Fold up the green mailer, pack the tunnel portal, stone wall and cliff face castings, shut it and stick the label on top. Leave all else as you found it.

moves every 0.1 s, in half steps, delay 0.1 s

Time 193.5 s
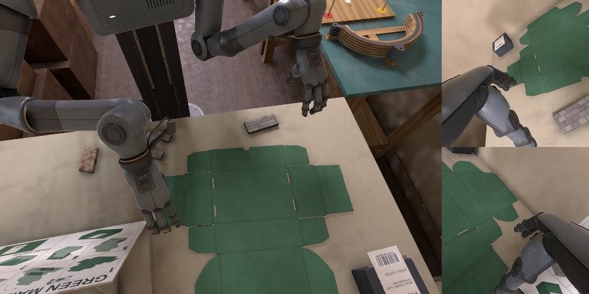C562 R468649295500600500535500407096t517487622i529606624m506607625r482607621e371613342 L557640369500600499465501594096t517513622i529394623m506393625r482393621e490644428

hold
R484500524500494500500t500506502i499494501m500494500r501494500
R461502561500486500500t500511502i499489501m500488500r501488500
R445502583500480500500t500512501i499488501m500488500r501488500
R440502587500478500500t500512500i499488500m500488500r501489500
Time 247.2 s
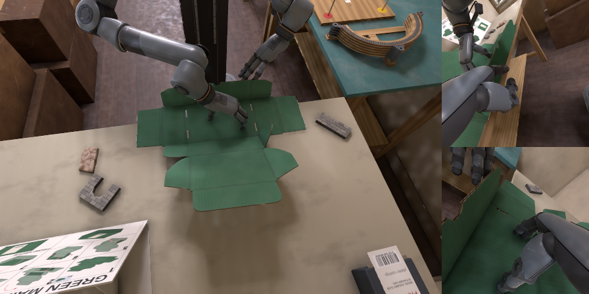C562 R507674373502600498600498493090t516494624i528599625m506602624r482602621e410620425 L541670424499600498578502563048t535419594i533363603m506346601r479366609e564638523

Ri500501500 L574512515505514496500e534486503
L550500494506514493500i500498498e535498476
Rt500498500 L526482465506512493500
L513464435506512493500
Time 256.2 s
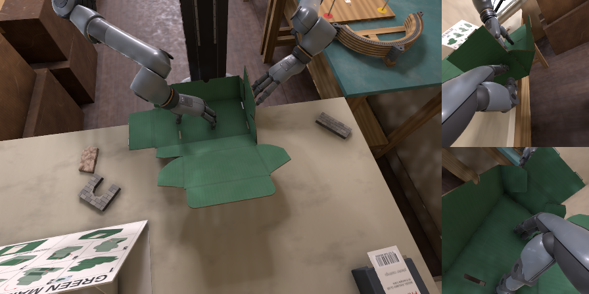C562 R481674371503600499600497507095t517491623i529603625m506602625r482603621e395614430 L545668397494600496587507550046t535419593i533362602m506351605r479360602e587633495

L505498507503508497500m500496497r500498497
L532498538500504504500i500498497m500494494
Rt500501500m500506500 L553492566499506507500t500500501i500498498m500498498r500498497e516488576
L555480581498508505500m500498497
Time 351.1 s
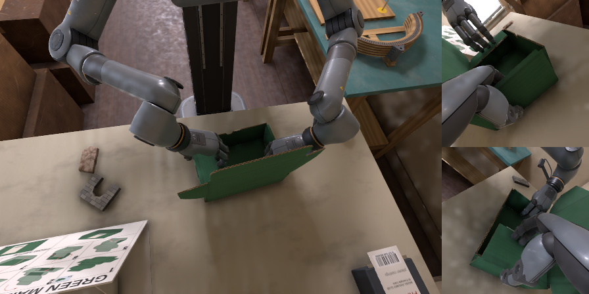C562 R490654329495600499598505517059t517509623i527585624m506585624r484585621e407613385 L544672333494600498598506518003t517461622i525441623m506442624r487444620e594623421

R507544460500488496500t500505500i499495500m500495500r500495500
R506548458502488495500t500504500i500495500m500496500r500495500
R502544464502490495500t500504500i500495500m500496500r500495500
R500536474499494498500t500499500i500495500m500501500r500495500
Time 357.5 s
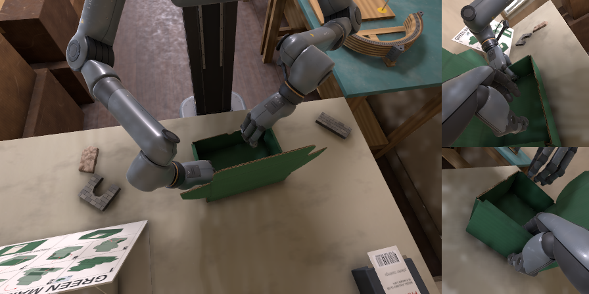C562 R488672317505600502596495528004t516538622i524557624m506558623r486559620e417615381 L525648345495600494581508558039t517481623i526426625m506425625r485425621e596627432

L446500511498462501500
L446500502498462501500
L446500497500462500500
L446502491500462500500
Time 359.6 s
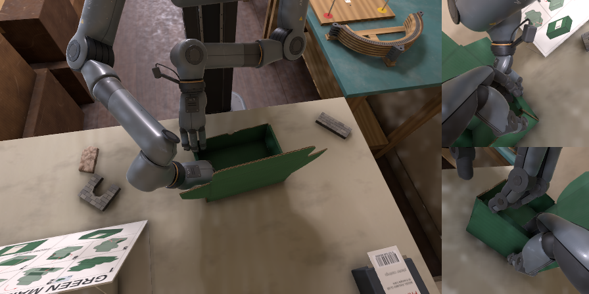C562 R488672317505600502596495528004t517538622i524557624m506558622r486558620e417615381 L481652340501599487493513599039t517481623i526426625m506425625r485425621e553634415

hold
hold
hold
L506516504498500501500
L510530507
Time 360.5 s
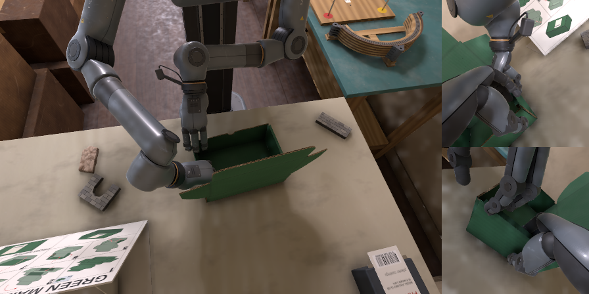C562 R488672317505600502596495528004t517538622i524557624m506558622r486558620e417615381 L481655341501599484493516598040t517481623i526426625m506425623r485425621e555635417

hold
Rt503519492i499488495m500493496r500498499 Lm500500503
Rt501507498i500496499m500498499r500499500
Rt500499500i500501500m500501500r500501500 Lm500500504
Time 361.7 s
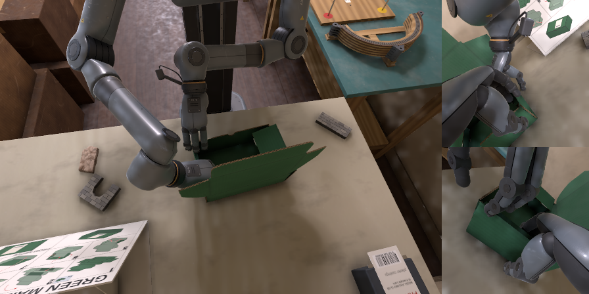C562 R488672318505600501596495528039t517519623i526574625m506574624r485572621e417616381 L481655341501599483493517598040t517481623i526426625m506425624r485425621e555635417

hold
Ri500501500m500501500
Rr500501500
hold
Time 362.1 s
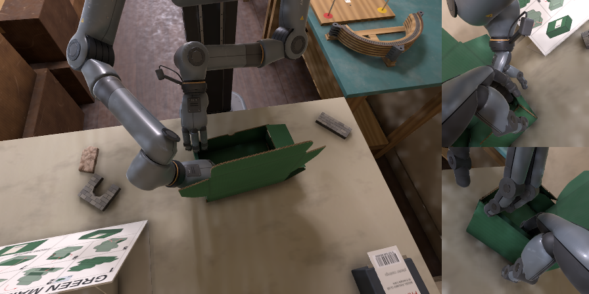C562 R488672318505600501596495528047t517515624i526578625m506578625r485578621e417616381 L481655341501599483493517598040t517481623i526426625m506425625r485425621e555635417

hold
L502528499
L504530498m500499503
L504534500
L504536500
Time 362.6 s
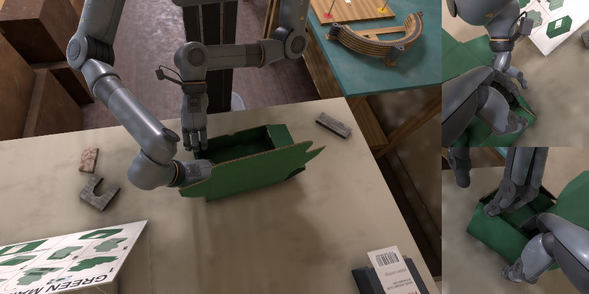C562 R488671318505600501596495528047t517515624i526578625m506578625r485578621e417616381 L481655341501598482493518598039t517481623i526426625m506425624r485425621e555635417

hold
hold
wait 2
R499506494
R499506492
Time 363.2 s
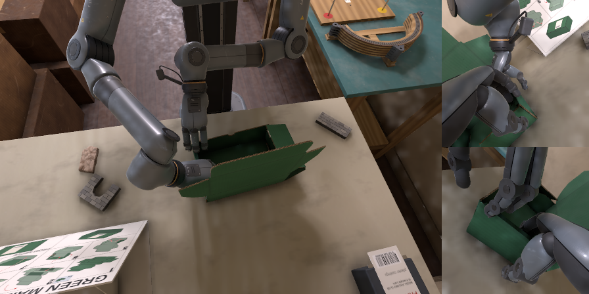C562 R488672318505600501596495528047t517515624i526578625m506578625r485578621e417616381 L481655341501598482493518598040t517481623i526426625m506425624r485425621e555635418

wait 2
Lm500498503
Rt500503500i500497500m500498500r500498500 Lt500502500i500497500m500496503r500498500
Rt500506500i499494500m500495500r500495500 Lt500508500i501492500m500489503r499492500
Rm500495500 Lt500513500i501487500m500482503r499487500
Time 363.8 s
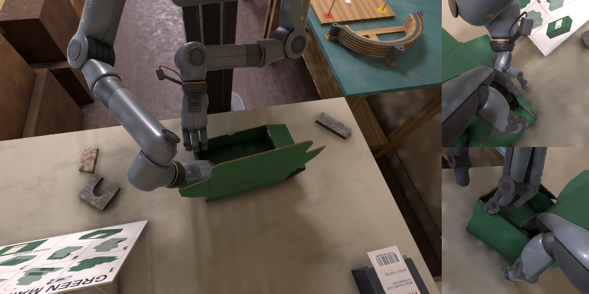C562 R488672317505600501596495528044t517516624i526576625m506577625r485577621e418616381 L481655341501598482493518598042t517482623i526424625m506425624r485424621e555635418

Rt500505500i499494500m500495500r500495500 Li501489500m500479502r499489500
Rt500505500i499494500m500495500r500495500 Lt500507500m500477502
Ri499493500m500495500r500495500 Lm500477502
R499504494t500505500i499493500m500495500r500495500 Lm500481502
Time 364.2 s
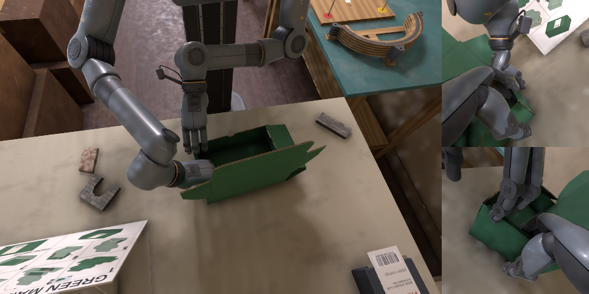C562 R488672317505600501596495528029t517523624i525567625m506570625r485570621e418616381 L481656342501598482493518598068t517495623i527412625m506410623r484412621e555636418

Rt500505500i499493500m500495500r500495500 Lm500486502
Rt500505500i499493500m500495500r500495500 Lm500492502
Rt500505500i499493500m500495500r500495500 Lm500498502
Rt500505500i499493499m500495500r500495500 Lm500503503
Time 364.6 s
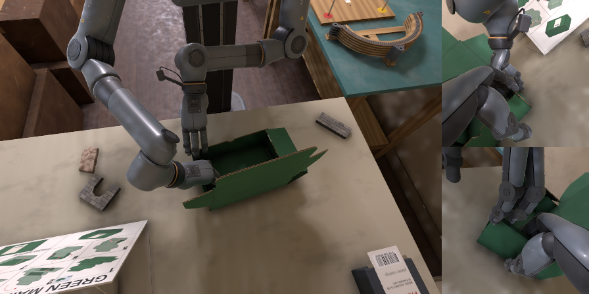C562 R488672317505600501596495528017t517528624i525560625m506564625r486565621e418616381 L481656342501598482493518598074t517496623i527412625m506398624r484412621e555636418

Rt500505500i499493499m500495500r500495500 Lm500505503
Rt500506500i500496500m500495500r500495500 Lm500508503
Rt500503500i500499500m500495500r500495500 Lm500510502
Rt500501499i500499499m500495500r500495500 Lm500512502
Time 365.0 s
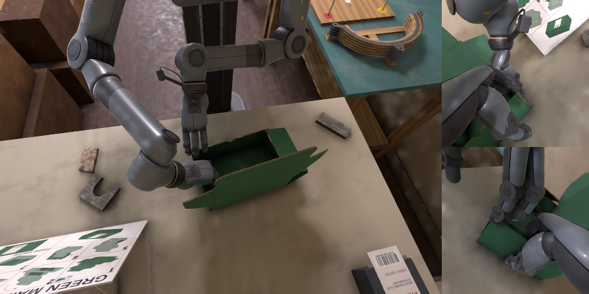C562 R488672317505600501596495528008t517533624i524555626m506558625r486558621e418615381 L481656341501598481494519598074t517496623i527412625m506399625r484412621e556636418

Rm500494500r500499500 Lm500514501
Rt501515496i499490497m500497498r500497499 Lm500516501
Rt503528490i499483494m500495496r500496498 Lm500518501
Rt505539482i498478490m500491494r500494498 Lm500519501
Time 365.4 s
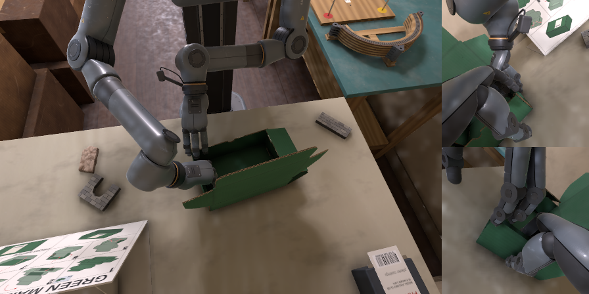C562 R488672317505600501596495528004t517534624i524554625m506556625r487556621e418615381 L481656341501598481494519598073t517496623i527412625m506401625r484412621e556636418

R498504496t505537482i498478489 Lm500521500
Ri498477489m500490495 Lm500522500
Lm500524500
Lm500525499
Lm500526499
Lm500526498
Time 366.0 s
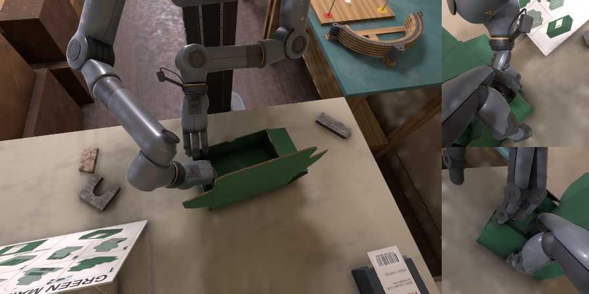C562 R488672317505600502596495528003t517535624i524554625m506556624r487556621e417615381 L482658341501598483494517598066t517496623i527411625m506415625r484411621e556636418

Lm500505499
R501504497 L502504504m500502500
L503470507m500501500
R501502497 L508432508503500501500m500499500
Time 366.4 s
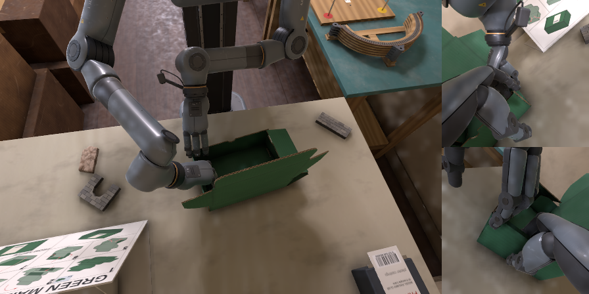C562 R488672317505600502596495528003t517535624i524554626m506556624r487556621e417615381 L482658341501599485494515599065t517495623i527410625m506418625r484411621e555636418

L517426508499504503500m500499499e514490487
L530446504496510502500m500493500e543488488
R500500500 L549458503493522505500m500493500e571492502
L565464504492530508500e591498523
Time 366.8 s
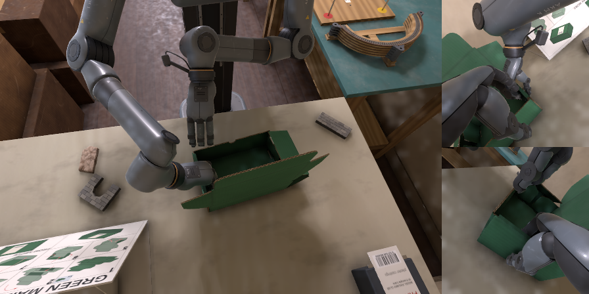C562 R488672317505600502596495528003t517535624i524554626m506555624r487556621e418615381 L487644342499599483499517599066t517495623i527411625m506415624r484411621e559634416

L572470505491534508500e598496540
L572476505488536507500e600488548
Rr500494497 L573480507488536507500e600482554
L573486507489534509500e600472559
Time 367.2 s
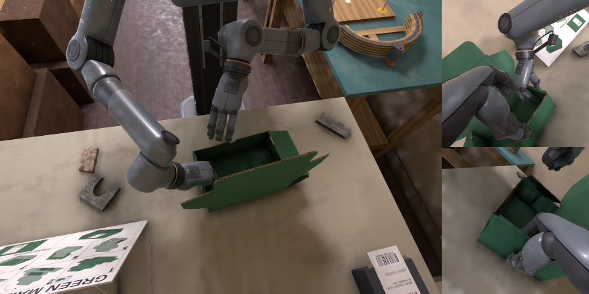C562 R488672317505600502596495528003t517535624i524554626m506555624r487556621e418615381 L502638343488597478524525594068t517495623i527411625m506411624r484411621e580633423

L575492507489534509500
L577494506489534509500
L581496506488532507500
L581498506490532507500
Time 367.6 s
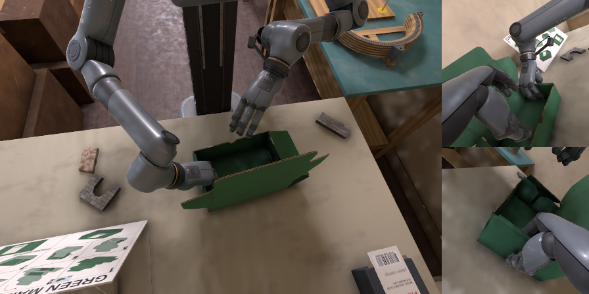C562 R488672317505600502596495528003t517535624i524554626m506555624r487556621e418615381 L518635345475593474545535582068t517495623i527411625m506411624r484411621e602624436

L579500505491532508500
L576500504491532508500
L564498502492528508500
L551498497496520506500
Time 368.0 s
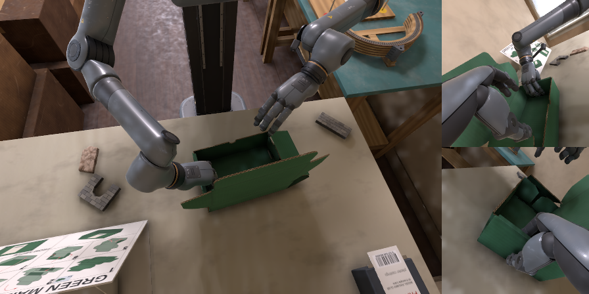C562 R488672317505600502596495528003t517535624i524554626m506555624r487556621e418615381 L535635346464590474562543566068t517495623i527411625m506411624r484411621e620602445

L543500494495516504500e514448496
L540500496495518504500e501500506
L542504492493526505500e489546505
L547512484491532508500
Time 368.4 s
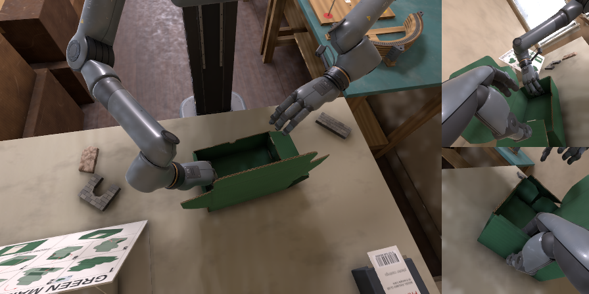C562 R488672317505600502596495528003t517535624i524554626m506555624r487556621e418615381 L545634344458587476569548555068t517495623i527411625m506411624r484411621e624589445

L546532475489536509500
L543552468489536509500
L536562467491532508500
L527558473492526506500
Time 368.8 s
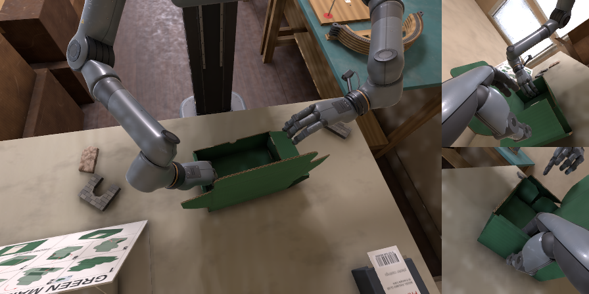C562 R488672317505600502596495528003t517535624i524554626m506555624r487556621e418615381 L555642339446582481576557531068t517495623i527411625m506411624r484411621e617605440

L513536485495516502500
L505512496
hold
Rt506535483i498476488
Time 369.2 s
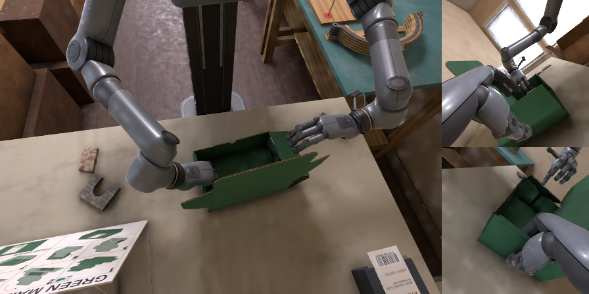C562 R488672317505600502596495528003t517535624i524554626m506555624r487556621e418615381 L557649336443580484577559522068t517495623i527411625m506411624r484411621e611612432

hold
hold
R501500502
R502498504
hold
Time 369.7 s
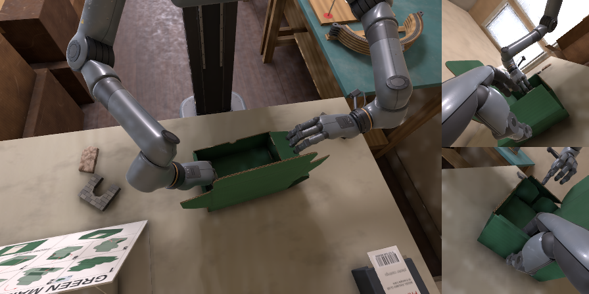C562 R488672317505600502596495528003t517535624i524554626m506555624r487555621e417615381 L557649336443581484578559522068t517495623i527411625m506411624r484411621e611611432

R499498503
hold
hold
L506520489496500511500
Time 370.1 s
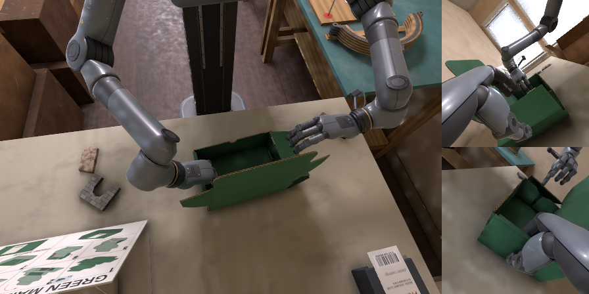C562 R488671317505600502596495528003t517535624i524554626m506555624r487555621e417616381 L557649336443581484578559522068t517495623i527411625m506411624r484411621e611611432

L510542478494500520500
L496550480495500518500e464528472
L479542487496500511500
R500500500 L468522492499500503500
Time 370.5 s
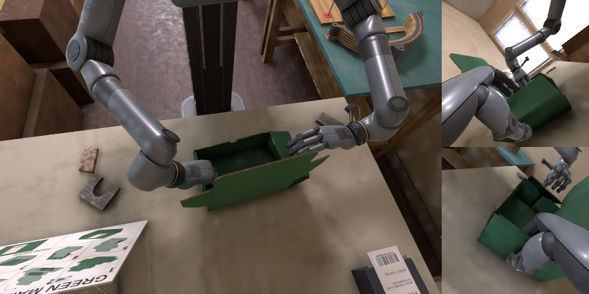C562 R488671317505600502596495528003t517535624i524554626m506555624r487555621e417615381 L557657332434573482570568520068t517495623i527411625m506411624r484411621e606616428

L462502493502500495500
L460488489504500483500
L460484489505500476500
L460486489509500470500
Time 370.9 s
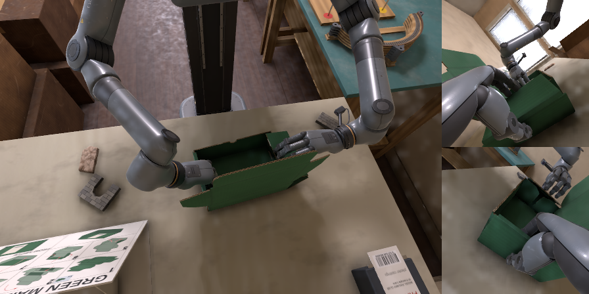C562 R488671317505600502596495528003t517535624i524554626m506555624r487555621e417615381 L549657330440578483575563521068t517496623i527411625m506411624r484411621e603617426

L464494492510500467500
L468498492509500466500e514460472
L471504493509500466500t500499500
L475506493509500470500
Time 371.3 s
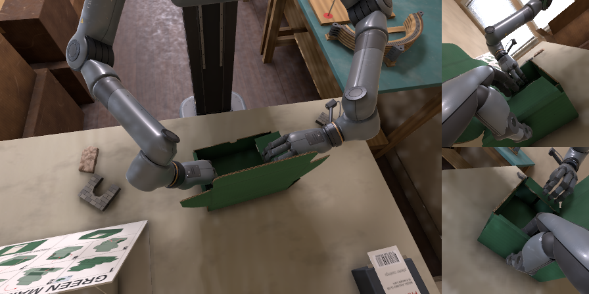C562 R488671317505600502596495528003t517535624i524554626m506555624r487555621e417615381 L542657328461592489588540524069t517496623i527411625m506411624r484411621e607610421

L482506495507500475500t500498500
L490504498503500486500
hold
Lt500498501
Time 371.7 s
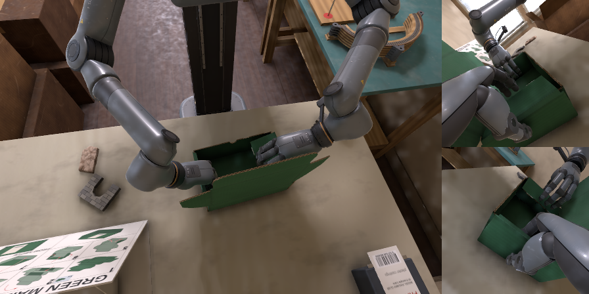C562 R488671317505600502596495528003t517535624i524554626m506555624r487555621e417615381 L539658327475597493593526526068t517496623i527411625m506411624r484411621e606605416

hold
L500502500502500499500i500502500m500503500r500503500
L500508496504500489500t500501500i500504500m500505500r500505500
L501516493505500481500t500502500i500504500r500505500
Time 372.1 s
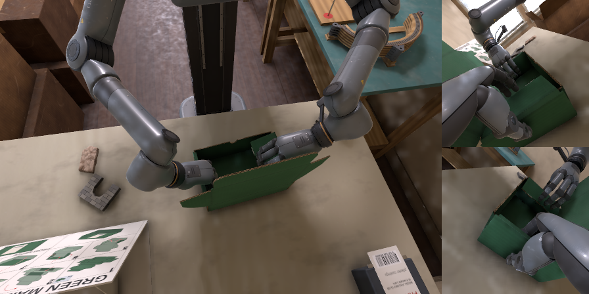C562 R488671317505600502596495528003t517535624i524554626m506555624r487555621e417615381 L540658327477597494593524526067t517496624i527412625m506413624r484413621e606605416

L502522490507500475500i500504500m500505501r500505500
L504526489508500473500t500502500i500504500m500505501r500505500
L505524491506500478500t500501500i500500499m500500501
L509524496504500483500t501494500i500502500m500500499
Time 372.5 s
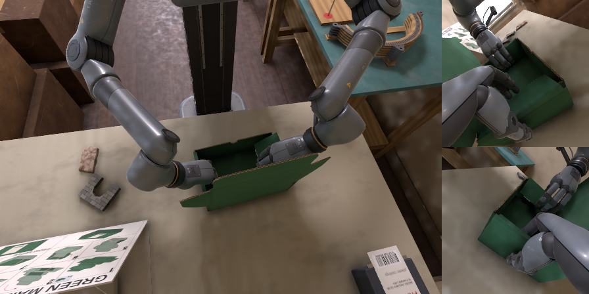C562 R488671317505600502596495528003t517535624i524554626m506555624r487555621e417615381 L540663325495600498596506527064t516498624i527417625m506418625r484419621e604603410

L508518499t501493500i500502500m500501499r500502500
L504514500501500497500i500503500
L505512502t500495500i500504500m500504500r500503500
L505510502t500496500i500504500m500504500r500504500
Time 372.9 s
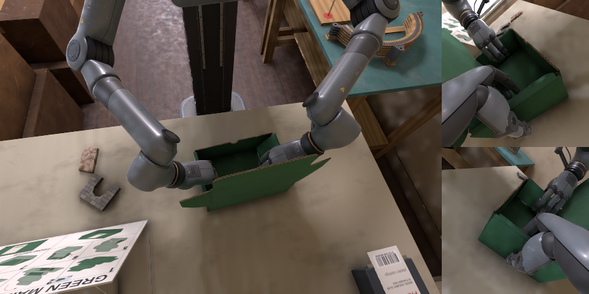C562 R488671317505600502596495528003t517535624i524554626m506555624r487555620e417615381 L542667325500600500596500527055t517491624i527419625m506419624r485422621e602603408

L505510502t500496500i500504500m500504500r500504500
L503508501t500496500i500505500m500504500r500505500
L503508501t500495500i500505500m500505500r500501500
L505506502t500495499i500505500m500505500r500501500
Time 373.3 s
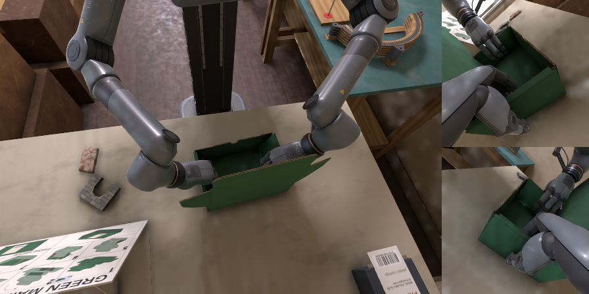C562 R488671317505600502596495528003t517535624i524554626m506555624r487555620e417615381 L543669325500600500596500527047t517487624i526424625m506423624r485426621e602603409

L505504502499500503500t500495499i500505500m500505500
Rt505535483i498475487m500492496r500496498 L507502501t500495499i500505499m500505499
L507502501500500504500t500496500i500505500m500505500
L505502502498500505500t500496500i500505500m500505500r500501500
